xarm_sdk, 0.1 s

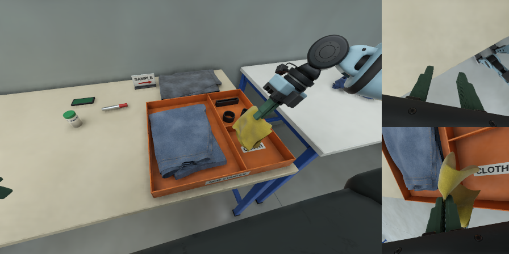R 454 -310 193, 1 50 -86, -2 -86 -50, 4. L 395 361 193, 7 -6 -100, -71 -71 0, 40. Base. Head -14 48. Camera 176 -19 520, 65 -16 -74, -24 -97 0
right.set_servo_cartesian([454.2, -310.3, 193.3, -149.7, -0.1, -1.3])
right.set_gripper_position(30)
left.set_servo_cartesian([395.3, 360.8, 192.6, -179.8, -5.0, -44.9])
left.set_gripper_position(312)
base.move(0.0, 0.0, 0.0)
head.move(-14.0, 48.1)

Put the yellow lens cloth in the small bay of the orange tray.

right.set_servo_cartesian([454.0, -318.8, 182.6, -144.2, 0.0, -1.3])
right.set_gripper_position(44)
left.set_servo_cartesian([395.7, 361.0, 192.6, -179.8, -5.0, -44.9])
base.move(0.0, 0.1, 0.0)
head.move(-14.1, 48.1)
